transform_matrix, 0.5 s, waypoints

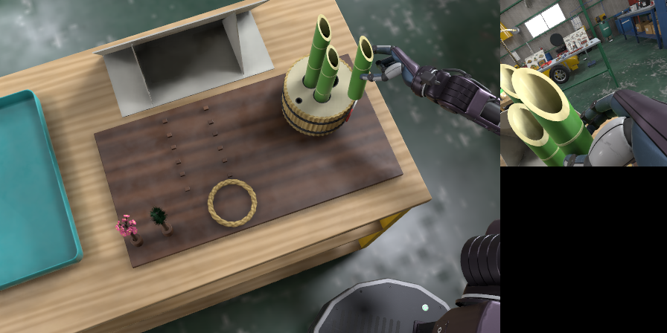R 329 -555 271, 89 22 -39, 22 -98 -4, 30, tips 13 19 104, 20 61 105, 4 61 105, -9 36 47, -18 35 43. Base. Camera 457 68 1354, 6 -31 -95, -98 -21 1
matrix: 0.393 0.217 0.893 0.329 0.045 -0.975 0.217 -0.555 0.918 -0.045 -0.393 0.271; gripper: 0.030; thumb: 0.013 0.019 0.104; index: 0.020 0.061 0.105; middle: 0.004 0.061 0.105; ring: -0.009 0.036 0.047; little: -0.018 0.035 0.043
base: 0.000 0.000 0.000

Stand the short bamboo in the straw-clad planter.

matrix: 0.342 0.092 0.935 0.376 0.026 -0.996 0.088 -0.595 0.939 -0.006 -0.343 0.256; gripper: 0.015; thumb: 0.015 0.045 0.096; index: 0.019 0.048 0.102; middle: 0.005 0.048 0.100
